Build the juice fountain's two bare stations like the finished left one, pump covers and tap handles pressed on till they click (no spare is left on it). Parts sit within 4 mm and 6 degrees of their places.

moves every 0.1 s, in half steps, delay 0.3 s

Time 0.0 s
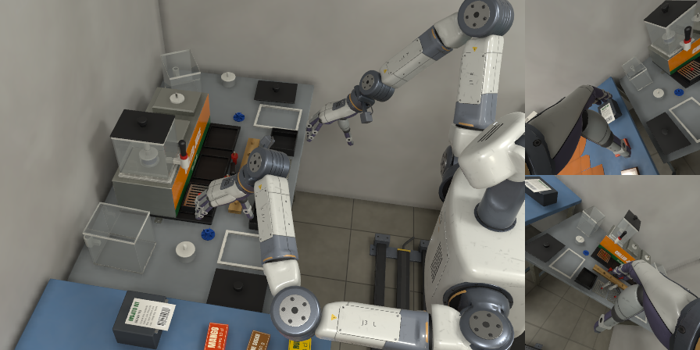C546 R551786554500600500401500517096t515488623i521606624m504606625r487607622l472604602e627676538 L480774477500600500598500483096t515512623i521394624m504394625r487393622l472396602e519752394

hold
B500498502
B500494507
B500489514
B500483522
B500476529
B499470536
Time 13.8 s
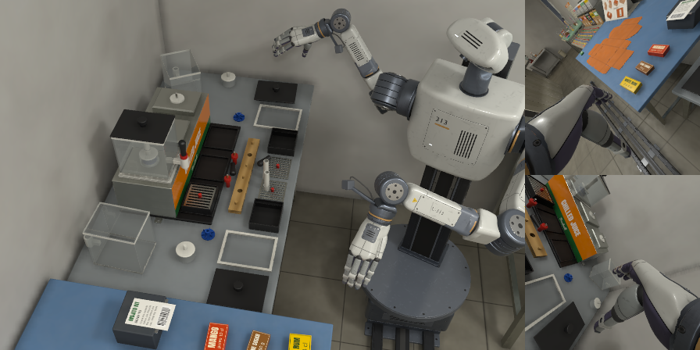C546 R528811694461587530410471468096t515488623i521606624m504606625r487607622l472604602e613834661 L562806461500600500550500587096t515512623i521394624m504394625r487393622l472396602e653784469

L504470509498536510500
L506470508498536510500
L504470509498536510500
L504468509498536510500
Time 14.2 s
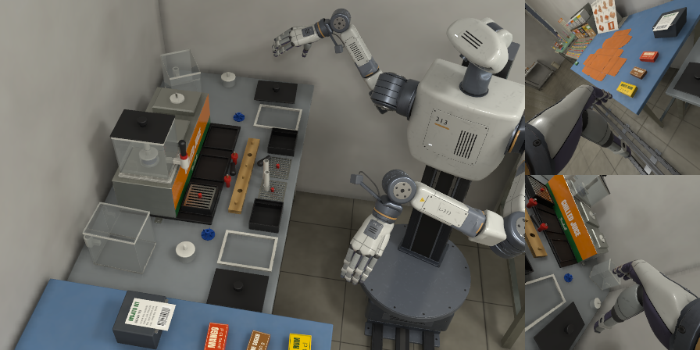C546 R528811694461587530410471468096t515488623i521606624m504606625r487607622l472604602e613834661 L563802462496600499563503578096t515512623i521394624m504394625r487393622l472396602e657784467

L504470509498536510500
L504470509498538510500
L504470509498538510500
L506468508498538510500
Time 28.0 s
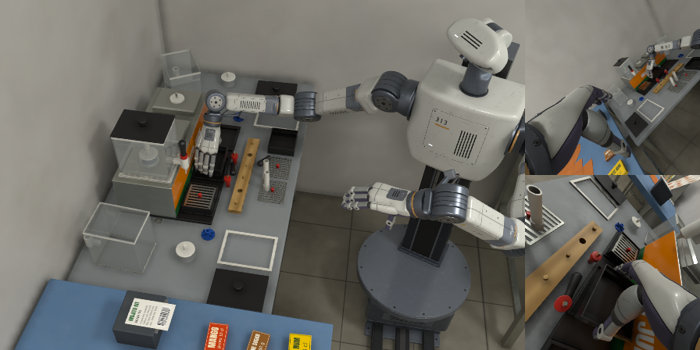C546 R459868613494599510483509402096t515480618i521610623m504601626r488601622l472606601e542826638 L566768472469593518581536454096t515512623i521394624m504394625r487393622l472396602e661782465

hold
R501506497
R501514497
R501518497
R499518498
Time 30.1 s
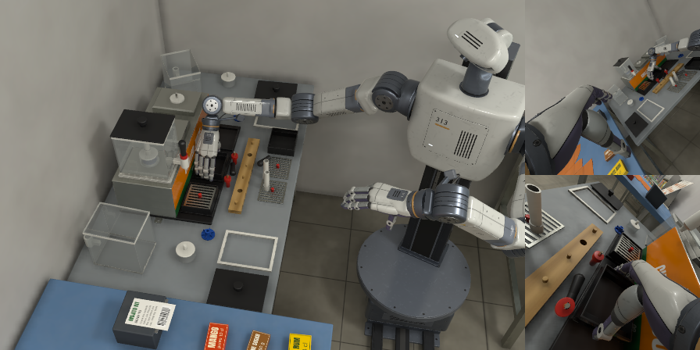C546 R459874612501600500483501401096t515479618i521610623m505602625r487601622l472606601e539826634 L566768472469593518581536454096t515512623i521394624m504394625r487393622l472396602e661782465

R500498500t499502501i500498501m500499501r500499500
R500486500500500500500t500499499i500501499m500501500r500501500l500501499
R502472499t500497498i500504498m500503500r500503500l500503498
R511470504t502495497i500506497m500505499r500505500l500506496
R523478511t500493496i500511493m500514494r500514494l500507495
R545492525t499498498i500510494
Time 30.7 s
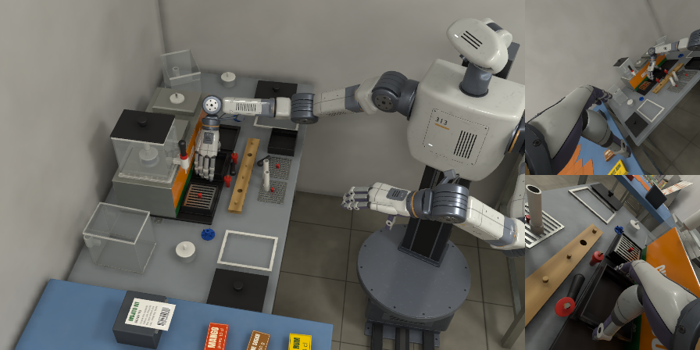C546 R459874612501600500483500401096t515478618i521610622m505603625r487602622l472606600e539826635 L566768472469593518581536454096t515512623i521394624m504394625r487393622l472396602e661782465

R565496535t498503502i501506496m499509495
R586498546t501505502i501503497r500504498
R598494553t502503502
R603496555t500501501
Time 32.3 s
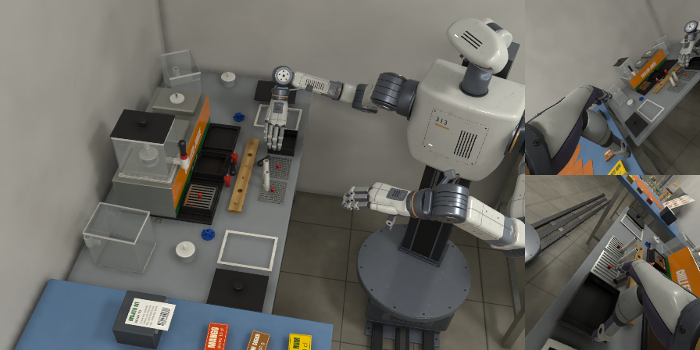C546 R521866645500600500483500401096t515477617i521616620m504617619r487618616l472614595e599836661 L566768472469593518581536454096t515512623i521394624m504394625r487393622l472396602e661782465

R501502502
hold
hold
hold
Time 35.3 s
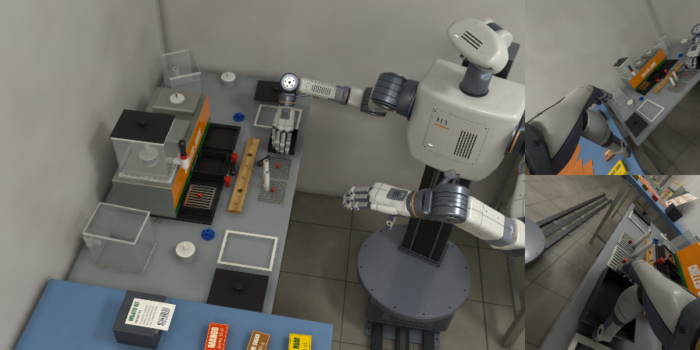C546 R526877648500600499482499402096t515477617i521609623m504603626r487602621l472600604e605838658 L566768472469593518581536454096t515512623i521394624m504394625r487393622l472396602e661782465

Rt500508503i500493502m500499500r500499500l500497502
Rt500513504i500491503m500498500r500498500
Rt500514504i500491503m500496500r500498501
R500494500r500497501
R500480500t499511503m500495500l499500500
R500468500t498510503
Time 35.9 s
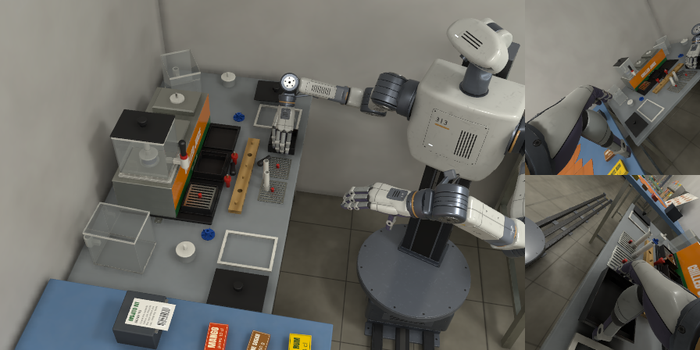C546 R526877648500600499482499402096t515479618i521608623m504602625r487602621l472600605e605838658 L566768472469593518581536454096t515512623i521394624m504394625r487393622l472396602e661782465

R500464500
R502472499t497510503l501501499
Rm500495501r500497500l500505497
hold
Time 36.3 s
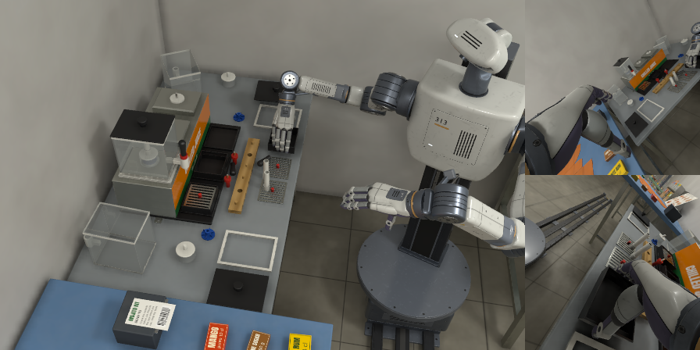C546 R526874648501600500482500402096t517481619i521609623m504602625r487602622l472600605e605837659 L566768472469593518581536454096t515512623i521394624m504394625r487393622l472396602e661782465

Rt496510502i500490503l500505497
hold
R496498500
R478492500503500501500
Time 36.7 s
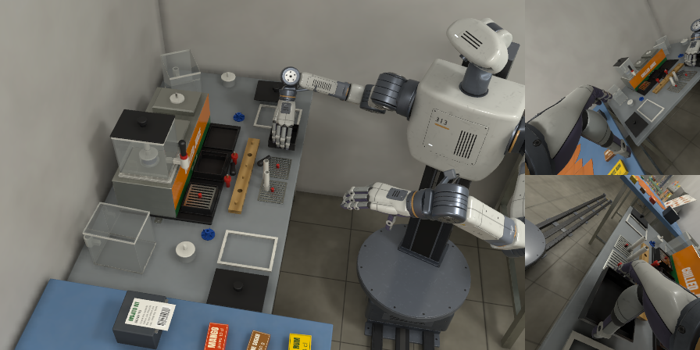C546 R526870648501600500482500402096t516480620i521609623m504602625r487602621l472604602e604836660 L566768472469593518581536454096t515512623i521394624m504394625r487393622l472396602e661782465

R454486497505500502500t498509502m500494500r501496501
R428480497507500506500
R409476499507498506500
R397476502507498506500
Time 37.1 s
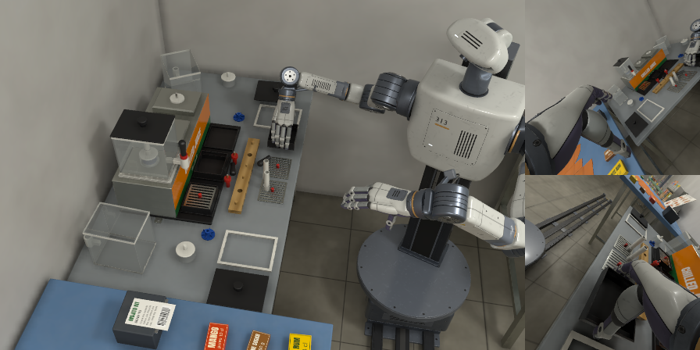C546 R525870648500600500482500402096t515481619i521609623m504602626r487602621l472606601e603836661 L566768472469593518581536454096t515512623i521394624m504394625r487393622l472396602e661782465

R392480505507500506500
R391484507506500504500
R390484510506500504500
R392486509
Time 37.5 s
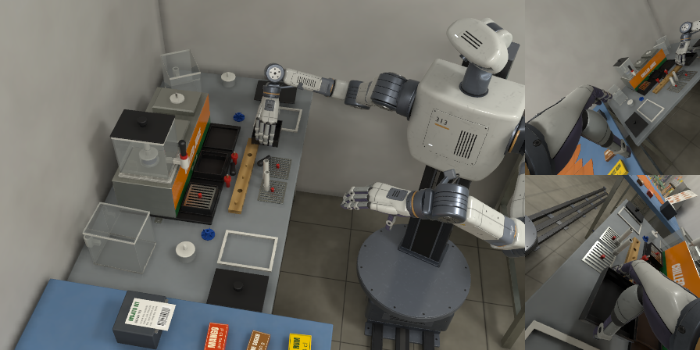C546 R508866648498600505483504402096t515480619i522609623m504602625r488602621l472606601e588832663 L566768472469593518581536454096t515512623i521394624m504394625r487393622l472396602e661782465

R392488509504500505500
R405488510
R422490508504500503500
R445498506504500503500t499508503i499490504r500497501
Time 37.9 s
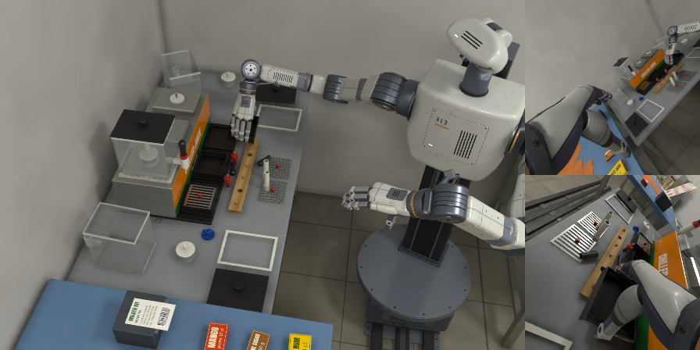C546 R486863650496600508483507402096t515480619i522609623m504602625r488602621l472606601e567825661 L566768472469593518581536454096t515512623i521394624m504394625r487393622l472396602e661782465

R464510504
R483524501
R494534501
R500528500
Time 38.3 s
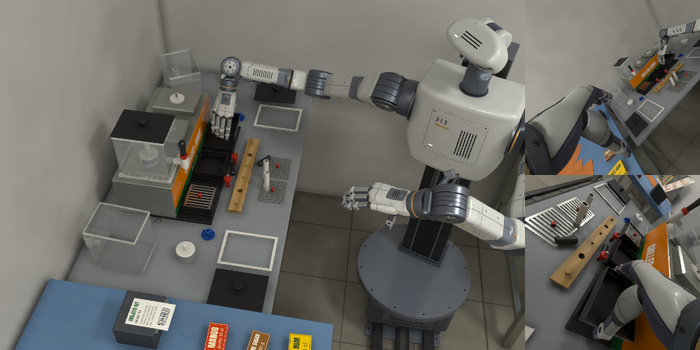C546 R470861652495599510483509402096t515480619i521608623m504602625r488602622l472606601e552817657 L566768472469593518581536454096t515512623i521394624m504394625r487393622l472396602e661782465

R500516500
hold
hold
R500500500
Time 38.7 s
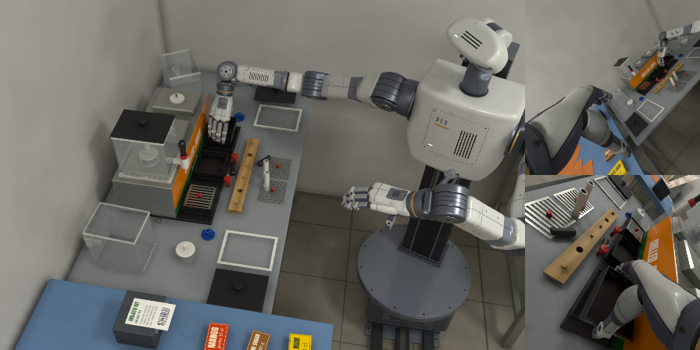C546 R468867652494599511483509402096t516480620i521607624m504603625r488603622l472606601e549817655 L566768472469593518581536454096t515512623i521394624m504394625r487393622l472396602e661782465

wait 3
R500506500
R500512500
R500518500500502500500
R501518497
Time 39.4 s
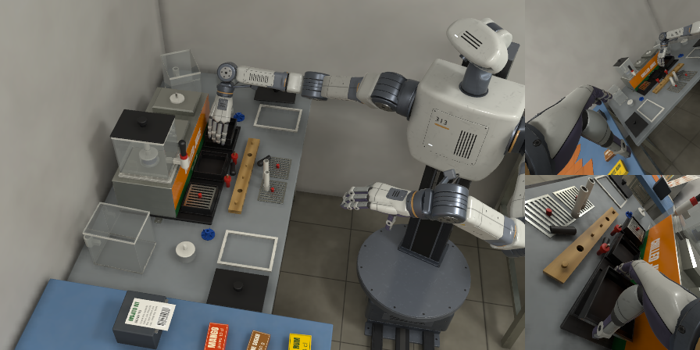C546 R468868652494599511483509402096t516480620i521607624m504603625r488603622l472606601e549817655 L566768472469593518581536454096t515512623i521394624m504394625r487393622l472396602e661782465

R501512493
R502506490
R505500491
R507500497
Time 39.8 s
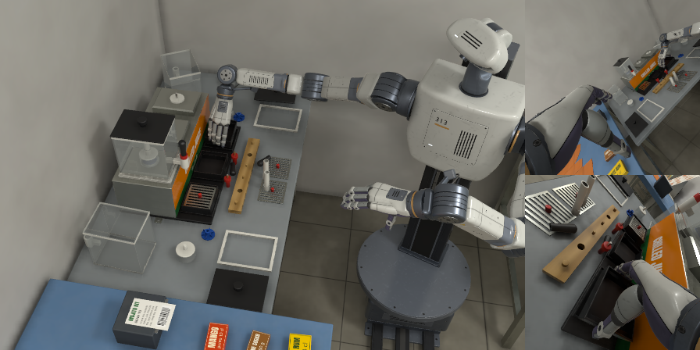C546 R468871652494599511482509402096t516480620i521607624m504603625r488603622l472606601e549818654 L566768472469593518581536454096t515512623i521394624m504394625r487393622l472396602e661782465

R505502502496500497500t497508501i501491503m500493501r500496501
R500506504490500494500
R495510504486500489500i501493502m501492501
R494510505486500489500
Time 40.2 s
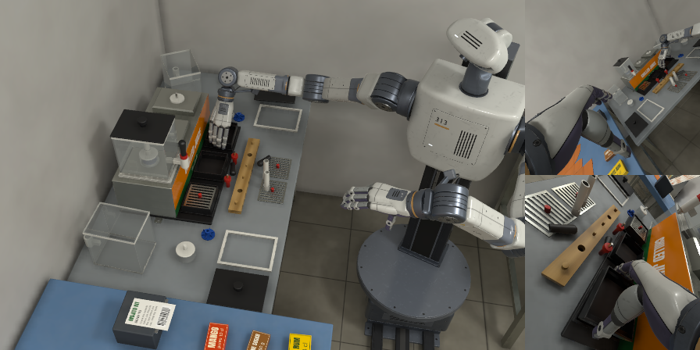C546 R468871650494599511482509402096t516480620i521607624m504603625r488603622l472606601e551820654 L566768472469593518581536454096t515512623i521394624m504394625r487393622l472396602e661782465

R496510506t500508502i500494502m500493501
R498508505
R500508504
R500510504
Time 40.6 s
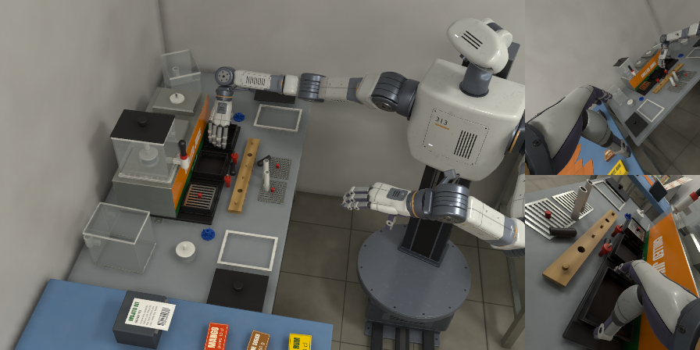C546 R468873651500600503482503402096t513481619i521605624m505602626r488602622l472606601e545816651 L566768472469593518581536454096t515512623i521394624m504394625r487393622l472396602e661782465

hold
hold
hold
R501494502
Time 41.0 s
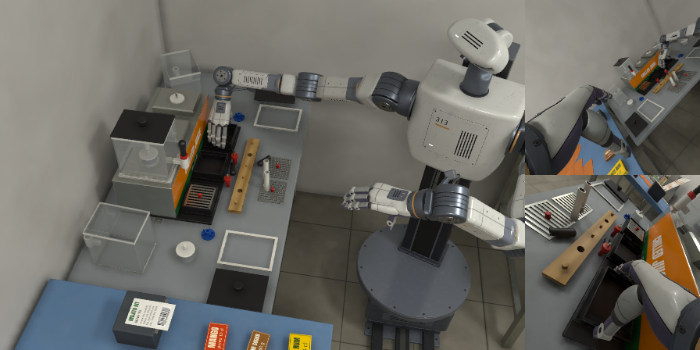C546 R468873651501600502482503402096t515481619i521607624m505602626r488602622l472606601e543815650 L566768472469593518581536454096t515512623i521394624m504394625r487393622l472396602e661782465

R500480500
R499474498498500505500
R501476497498500510500
R501480497497500512500
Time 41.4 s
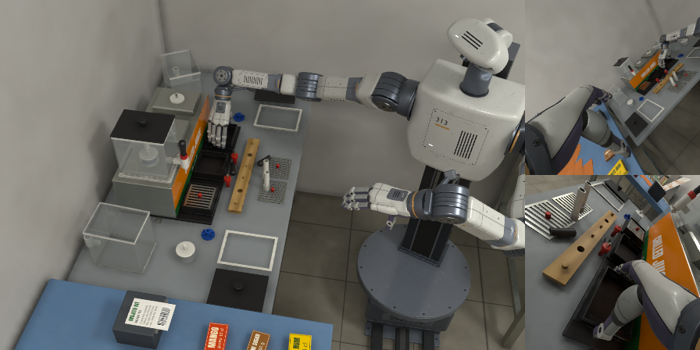C546 R468872651501600502482503402096t515481619i521607624m505602626r488602622l472606601e543815650 L566768472469593518581536454096t515512623i521394624m504394625r487393622l472396602e661782465

R501484497497500512500
R500490500
hold
R500496500499500503500
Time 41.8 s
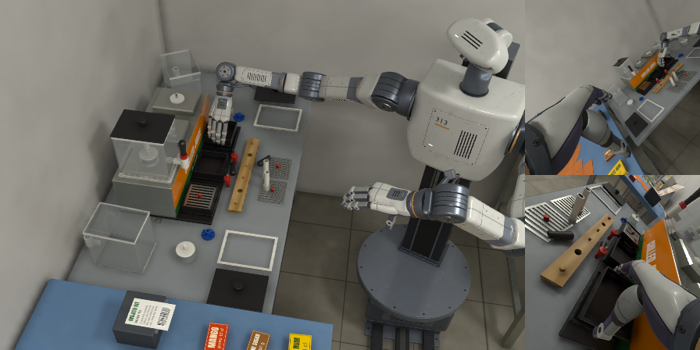C546 R467868651495600501482500402096t515481619i521607624m504602626r487602622l472606601e547817653 L566768472469593518581536454096t515512623i521394624m504394625r487393622l472396602e661782465

hold
hold
R500500500
hold
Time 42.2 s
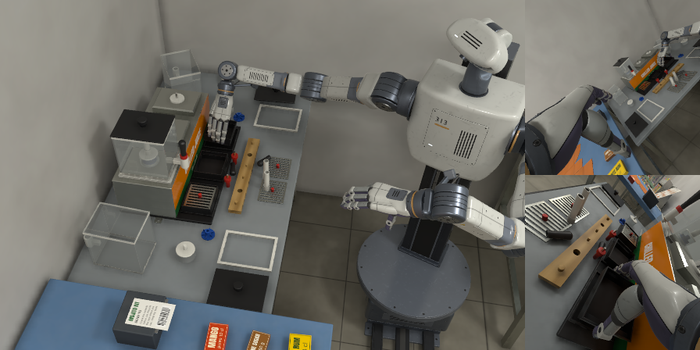C546 R467867651492600500482499402096t515481619i521607624m504602626r487602622l472606601e549818654 L566768472469593518581536454096t515512623i521394624m504394625r487393622l472396602e661782465

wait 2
R500504500
R500512500499500498500
R500518500
R500518500
R503512505
R504506509
